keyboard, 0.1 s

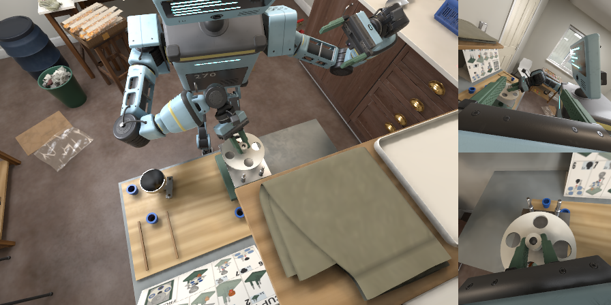R 48 694 382, 44 74 -50, -74 -1 -67, 25. L 304 426 567, -88 7 -46, -46 -31 83, 110. Base. Camera 900, 0 89 46, 100 0 0

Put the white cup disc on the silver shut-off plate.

R> a1 f3 w1 x25
